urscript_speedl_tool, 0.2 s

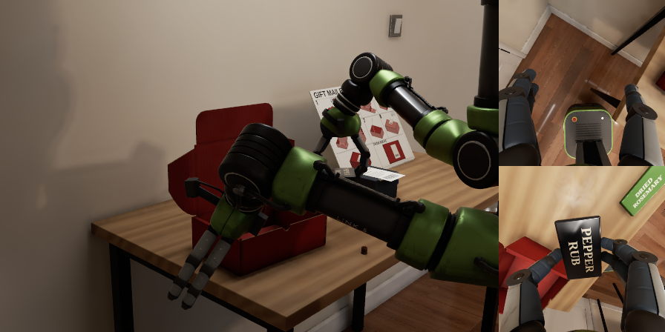R 218 360 1241, 9 100 2, 99 -9 -14, 52, tips 0 -36 145, 12 33 146, -12 34 146. L -66 379 763, -44 89 15, 31 0 95, 126, tips 0 76 146, 12 -74 147, -12 -74 147. Base. Camera 501, 0 27 96, 100 -1 0

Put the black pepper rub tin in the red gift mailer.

speedl(in_tool([-0.151, -0.221, -0.010, 0.13, 0.18, -0.98]), a=5) # right
rq_move(179) # right
set_thumb([0.000, 0.000, 0.000]) # right
set_index([0.000, 0.000, 0.000]) # right
set_middle([0.000, 0.000, 0.000]) # right
speedl(in_tool([0.000, 0.000, 0.000, 0.00, 0.00, 0.00]), a=5) # left
rq_move(0) # left
set_thumb([0.000, 0.000, 0.000]) # left
set_index([0.000, 0.000, 0.000]) # left
set_middle([0.000, 0.000, 0.000]) # left
set_base([0.000, 0.000, 0.00])
